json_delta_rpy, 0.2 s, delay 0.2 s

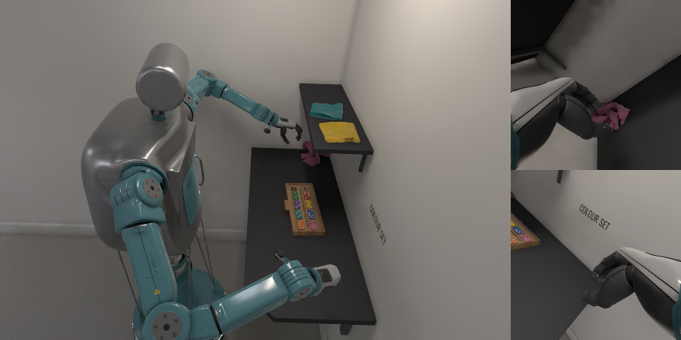R 541 -284 163, 4 29 -96, 94 31 13, 30, tips 15 24 125, 21 69 125, 4 69 125. L 521 503 146, 32 6 -95, -93 -18 -33, 36, tips 15 -21 125, 21 -72 125, 4 -72 125. Base. Camera 345 -793 961, 0 79 -61, 100 2 3

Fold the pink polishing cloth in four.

{"left": {"position": {"x": 12.5, "y": 22.1, "z": -25.4}, "rotation": {"roll": -0.2, "pitch": 1.1, "yaw": 0.3}, "grip": 0.38}}
